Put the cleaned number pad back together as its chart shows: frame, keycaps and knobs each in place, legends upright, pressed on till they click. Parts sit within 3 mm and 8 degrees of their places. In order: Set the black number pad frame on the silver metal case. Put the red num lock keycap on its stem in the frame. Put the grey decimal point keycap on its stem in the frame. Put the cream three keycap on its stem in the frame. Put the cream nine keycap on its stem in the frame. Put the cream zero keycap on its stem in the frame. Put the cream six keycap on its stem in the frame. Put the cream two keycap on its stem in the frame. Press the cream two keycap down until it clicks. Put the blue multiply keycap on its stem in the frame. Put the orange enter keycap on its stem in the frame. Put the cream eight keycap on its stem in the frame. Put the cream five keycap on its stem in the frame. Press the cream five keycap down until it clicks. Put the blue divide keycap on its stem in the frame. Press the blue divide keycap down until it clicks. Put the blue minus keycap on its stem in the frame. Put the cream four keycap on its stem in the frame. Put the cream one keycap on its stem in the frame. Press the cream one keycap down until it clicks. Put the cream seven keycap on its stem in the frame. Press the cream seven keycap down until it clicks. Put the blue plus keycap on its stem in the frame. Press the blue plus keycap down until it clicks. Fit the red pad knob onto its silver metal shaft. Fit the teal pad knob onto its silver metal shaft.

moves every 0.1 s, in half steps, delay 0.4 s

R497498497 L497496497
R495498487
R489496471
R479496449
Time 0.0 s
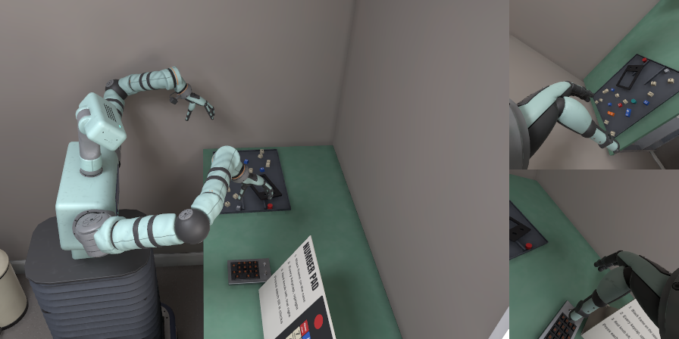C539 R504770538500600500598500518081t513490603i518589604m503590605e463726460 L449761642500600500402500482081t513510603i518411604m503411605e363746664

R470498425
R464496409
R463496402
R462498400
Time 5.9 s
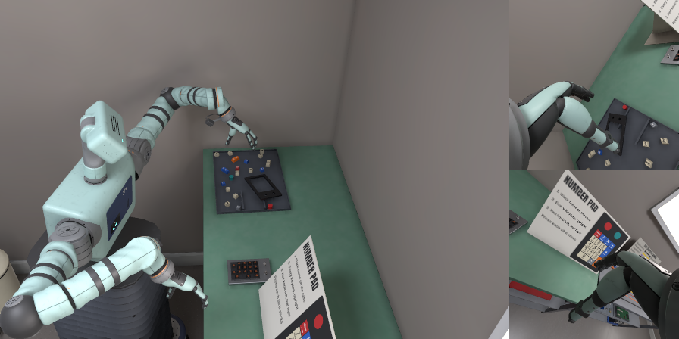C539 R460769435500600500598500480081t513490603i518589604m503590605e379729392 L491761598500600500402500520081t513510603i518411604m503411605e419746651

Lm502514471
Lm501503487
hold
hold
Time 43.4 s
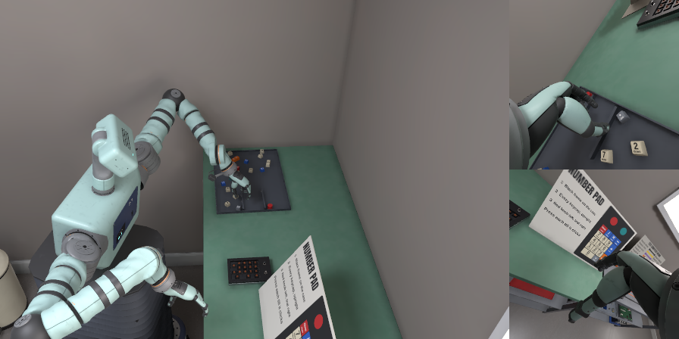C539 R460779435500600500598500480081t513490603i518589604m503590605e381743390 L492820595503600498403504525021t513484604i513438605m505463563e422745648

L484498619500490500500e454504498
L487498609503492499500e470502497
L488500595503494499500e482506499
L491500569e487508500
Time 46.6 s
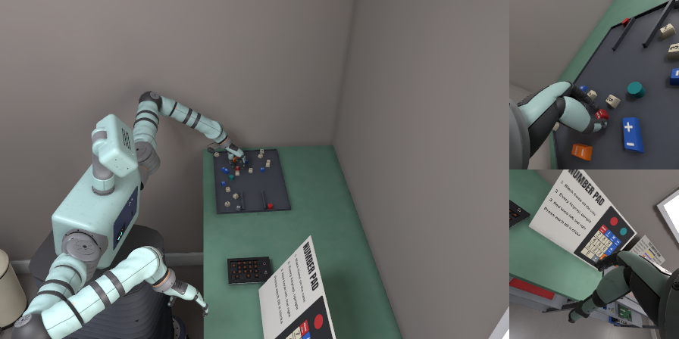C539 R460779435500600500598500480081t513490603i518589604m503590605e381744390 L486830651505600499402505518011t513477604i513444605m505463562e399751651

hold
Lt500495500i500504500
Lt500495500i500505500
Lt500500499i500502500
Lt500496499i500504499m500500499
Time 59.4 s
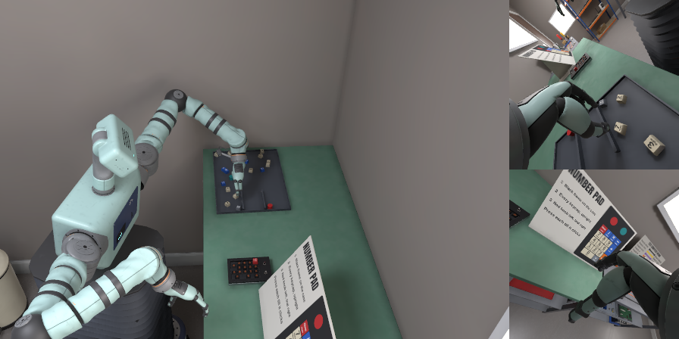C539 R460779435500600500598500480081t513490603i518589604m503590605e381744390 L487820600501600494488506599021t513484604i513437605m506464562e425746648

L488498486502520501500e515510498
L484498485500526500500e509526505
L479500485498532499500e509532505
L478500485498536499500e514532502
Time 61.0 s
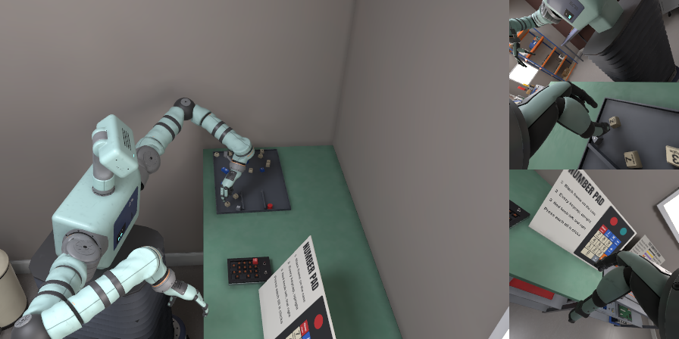C539 R460779435500600500598500480081t513490603i518589604m503590605e381744390 L479821592498600495544506590021t513484604i513437605m506464562e433755647

L524496489501488498500t500501500i499500500
L510496495501492498500t500496499i500504499
L501496498t500499500i500501500
Lt500497500i500503500
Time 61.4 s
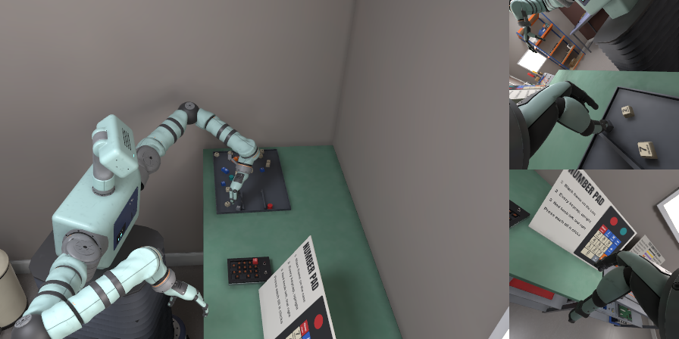C539 R460779435500600500598500480081t513490603i518589604m503590605e381744390 L487821588497600494531506595013t513479604i513442605m506464562e437758646

Lt500492498i501508498m500500498
L497500501t500500501i500500501m499500500
L499514504500502500500t500497500i500503500
L500528506t500504501i500496501
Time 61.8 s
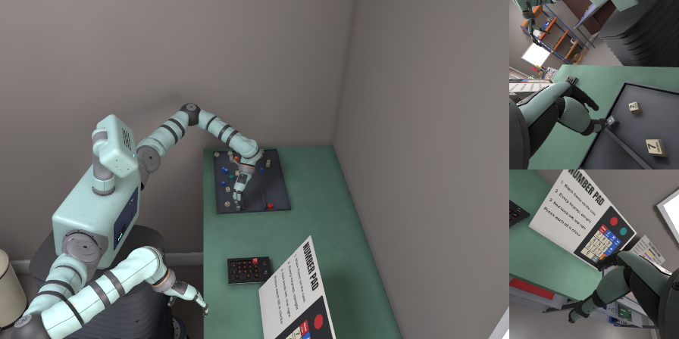C539 R460779435500600500598500480081t513490603i518589604m503590605e381744390 L490821587498600495527506596010t513477604i513445605m506464562e438760645

L500528506i500498500
L499524504
L497516501
L496508499
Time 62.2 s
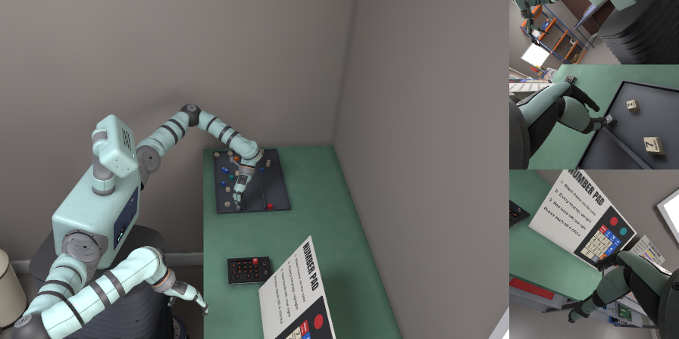C539 R460779435500600500598500480081t513490603i518589604m503590605e381744390 L490823587498600495528506596006t513474604i513448605m505464562e438760645

L497502501
L499500504
L499502504
L499502504
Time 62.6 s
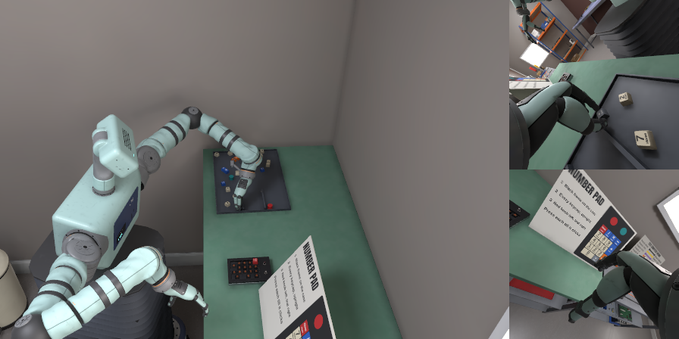C539 R460779435500600500598500480081t513490603i518589604m503590605e381744390 L490829588498600494528506596009t513476604i513445605m505464562e439763645

L499500502
hold
hold
L497498497t500498500i500502500
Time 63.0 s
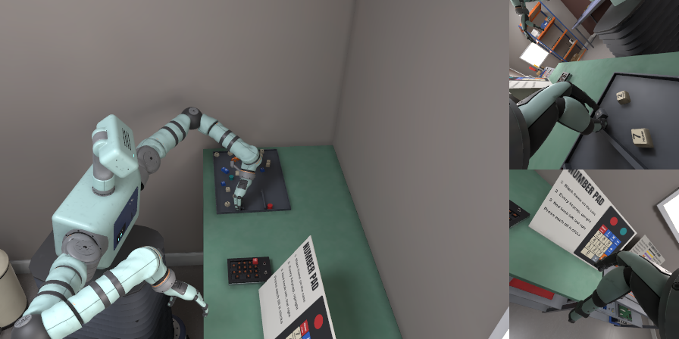C539 R460779435500600500598500480081t513490603i518589604m503590605e381744390 L490830589498600495528506596009t513476604i513445605m505464562e439764645

L497498495t500496500i500504500
hold
Lt500496500i500504500
Lt500498499i500502499
Lt500494498i501506498m500500498
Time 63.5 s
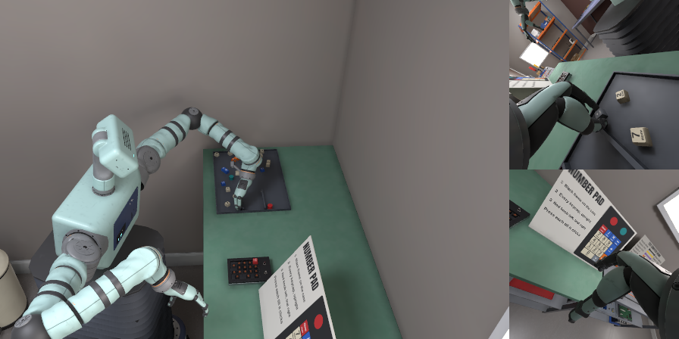C539 R460779435500600500598500480081t513490603i518589604m503590605e381744390 L490830589498600495528506596009t513476604i513446605m505464562e439764645

L498496499t500493498i501507498m501500497
L498490499t500492498i501507498
L497482501m500500497
L496474501i501507498m500500497
L497472497
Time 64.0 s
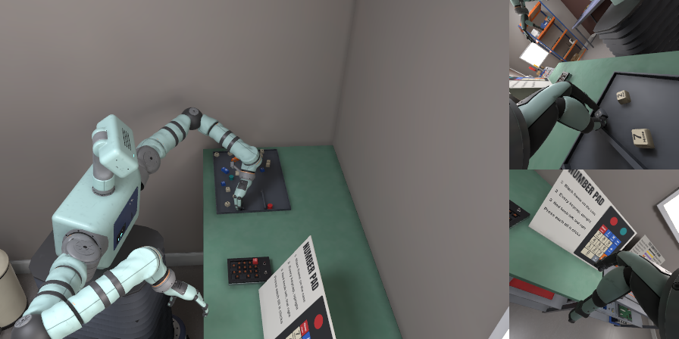C539 R460779435500600500598500480081t513490603i518589604m503590605e381744390 L490830588498600495528506596005t513474604i513448605m505464562e440764645

L502478480498498499500
L505486458498496499500t501493498m500500497
L507492429500492500500
L510496405500488500500e544520474
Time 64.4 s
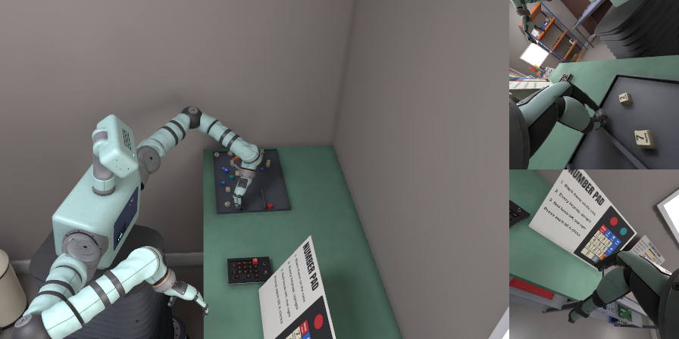C539 R460779435500600500598500480081t513490603i518589604m503590605e381744390 L490827589498600495528506596005t513473604i513449605m505463558e439763645

L509496390500484500500
L505494382501484498500m500499499
L501488381499484497500
L499482382498484499500
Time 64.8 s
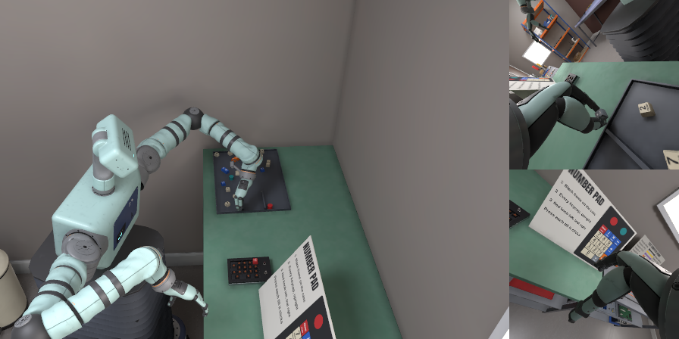C539 R460779435500600500598500480081t513490603i518589604m503590605e381744390 L491824579498600494524506597005t513473604i513449605m506463555e442764643

L497482382498484499500
L493484381499484497500
L488490381499484497500e557500425
L485494385498484499500
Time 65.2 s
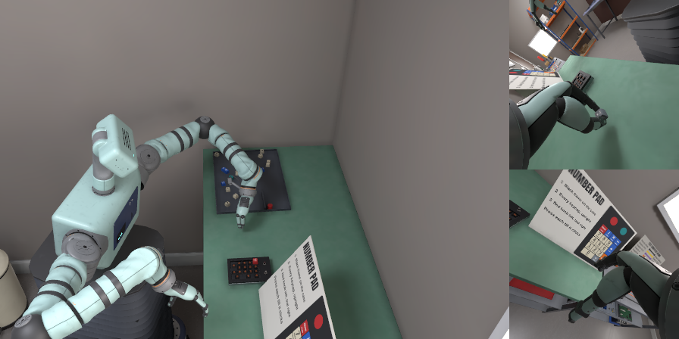C539 R460779435500600500598500480081t513490603i518589604m503590605e381744390 L493823554499600495513505599005t513473604i513449605m506463554e454769634

L484498395498486499500
L484500409499488497500
L487502435499490497500
L492502460498492499500
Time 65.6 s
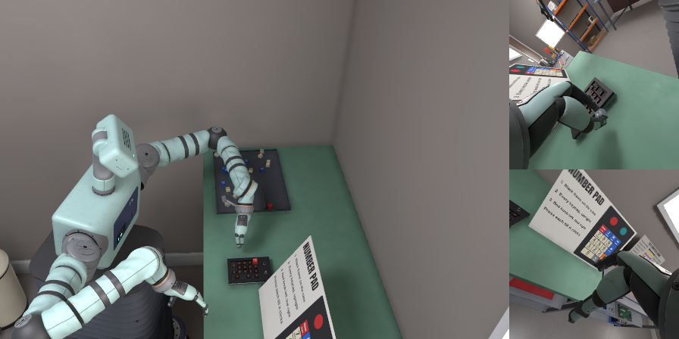C539 R460779435500600500598500480081t513490603i518589604m503590605e381744390 L492821527500600495501505600005t513473604i513449605m506462553e467770620

L495500482
hold
hold
hold
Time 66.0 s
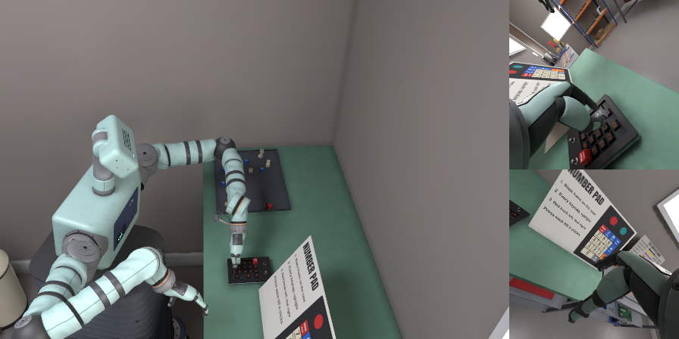C539 R460779434500600500598500480081t513490603i518589604m503590605e381744390 L489821507500600495492505600005t513473604i513449605m506462553e474771604

hold
L497498503
hold
L499498504
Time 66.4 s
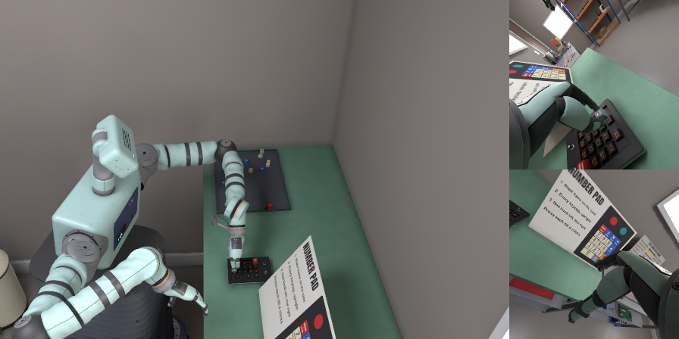C539 R460779434500600500598500480081t513490603i518589604m503590605e381744390 L489822505500600494490506599005t513473604i513449605m506462553e475771602

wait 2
L497504503t502489497i501511497
L497512503501500498500t503478492i503521491m500500501
L497514501t505468483i506531482
L499512502t505467482i506532480m499500500
L499510502t505467482i504533480m500500499
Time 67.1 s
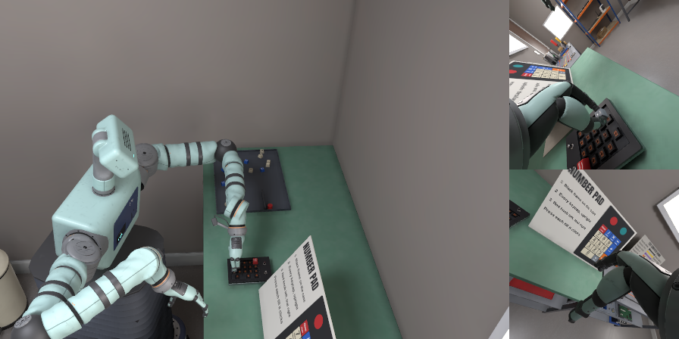C539 R460779434500600500598500480081t513490603i518589604m503590605e381744390 L489822505500600494490506599005t513473604i513449605m506462553e475772603

L497510501t507467482
L497516501
L499520502
hold
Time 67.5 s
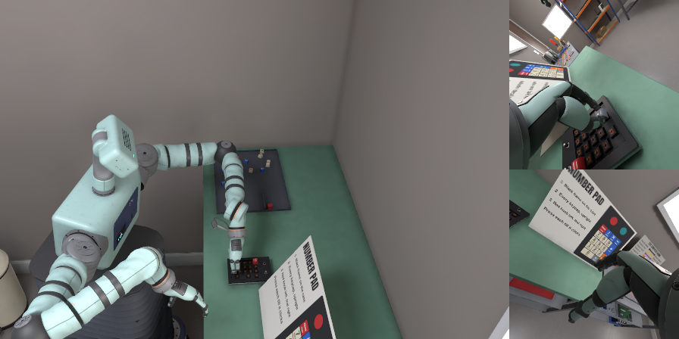C539 R460779434500600500598500480081t513490603i518589604m503590605e381744390 L489825505501600494490506599002t512471604i515450605m505462554e475773603

Lt506466481
hold
hold
L499512502t503482493i503518492
